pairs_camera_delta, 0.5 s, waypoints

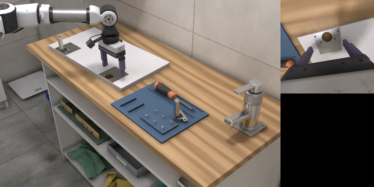R -107 -102 1429, 4 82 57, -68 -40 62, 99. Camera 778, -4 -82 -57

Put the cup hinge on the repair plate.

position x=+77 y=+18 z=-104 rotation rx=+0.3 ry=+5.5 rz=+3.8 grip=-40
